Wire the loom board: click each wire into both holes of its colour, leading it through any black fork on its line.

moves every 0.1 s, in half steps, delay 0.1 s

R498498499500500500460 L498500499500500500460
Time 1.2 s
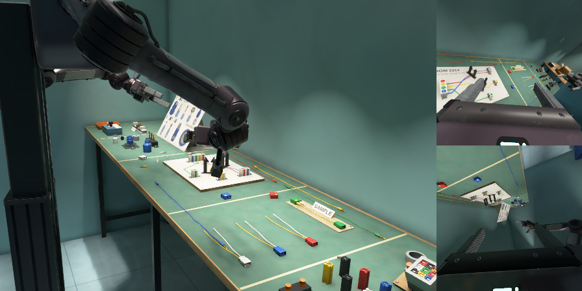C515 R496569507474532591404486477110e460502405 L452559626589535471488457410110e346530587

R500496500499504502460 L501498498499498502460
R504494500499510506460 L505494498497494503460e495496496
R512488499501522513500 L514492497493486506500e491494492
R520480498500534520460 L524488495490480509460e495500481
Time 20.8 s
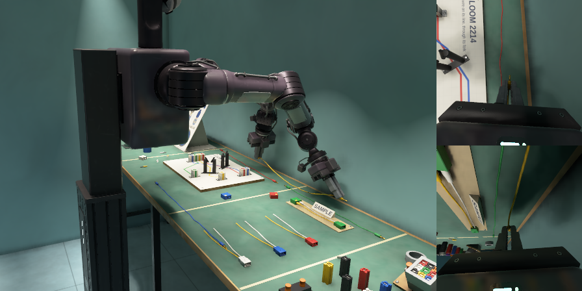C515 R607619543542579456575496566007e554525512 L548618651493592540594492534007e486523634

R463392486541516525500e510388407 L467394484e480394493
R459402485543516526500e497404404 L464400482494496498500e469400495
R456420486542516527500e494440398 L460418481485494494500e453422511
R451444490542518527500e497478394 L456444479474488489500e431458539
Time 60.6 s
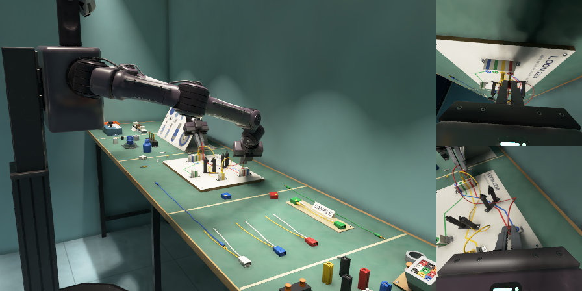C515 R531620621490571570599502511007e483543523 L487619675530571436590502544007e397539691

R496504499 L497504498
hold
hold
hold
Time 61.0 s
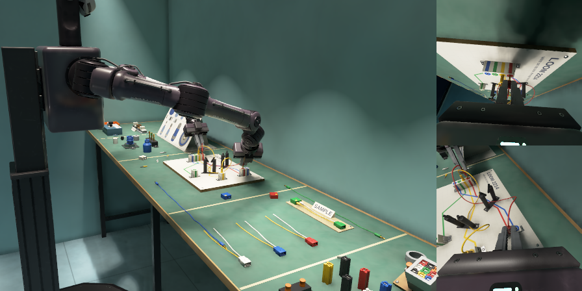C515 R531620621491571570599502511007e483543523 L487620675530570436590502544007e397539691

hold
hold
L496500499
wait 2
R497508500 L496508499
R497516500 L496518499
R497522500 L496524499
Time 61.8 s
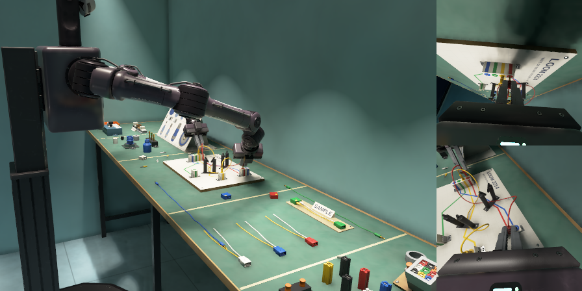C515 R531621621491571570599502511007e483544524 L487622675530570435590502544007e398540691

R497526500 L496526499
R496532499 L496532499
R497538500 L496538499
R497536500 L496534499
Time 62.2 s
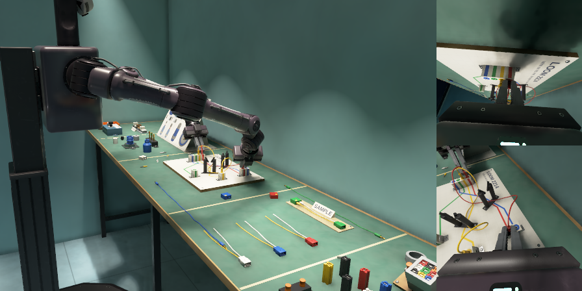C515 R531624621491569572599501511007e482546525 L487624675531569434590501544007e399542689

hold
R496528499
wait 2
R496520499 L493520500
R496510499 L493512500
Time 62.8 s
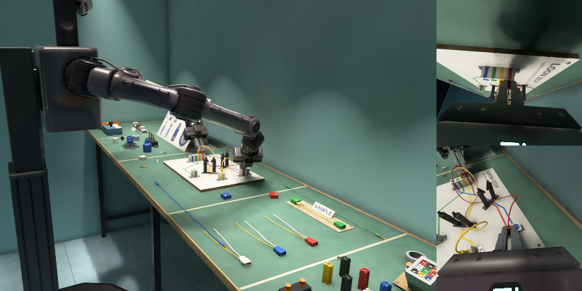C515 R531624621491569572599501511007e482546525 L487624675531569434590501544007e399543689

R496502499 L493504500
R496494499 L493496500
hold
hold
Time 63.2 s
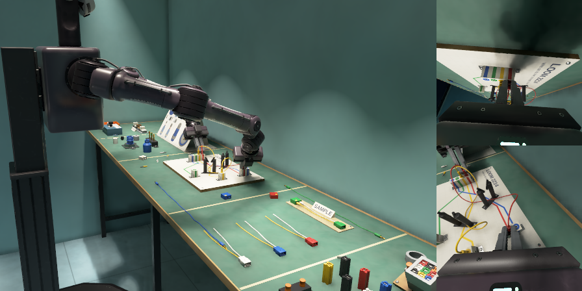C515 R531624621490571570599502511007e483545524 L487624675530570435590502544007e398541690

hold
L494494501
hold
L497496500
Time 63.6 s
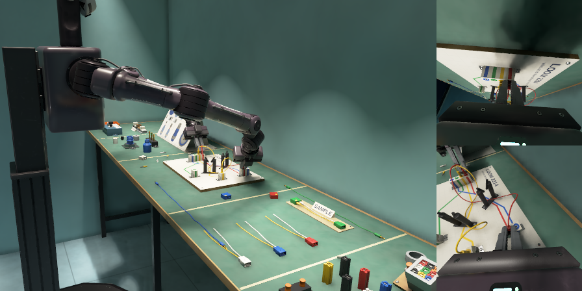C515 R531624621491571570599502511007e483545524 L487624675530571436590502544007e398541690

R497496500500500500510 L499498502500500500510
R497496500502500501507 L499500502500500500507
hold
hold
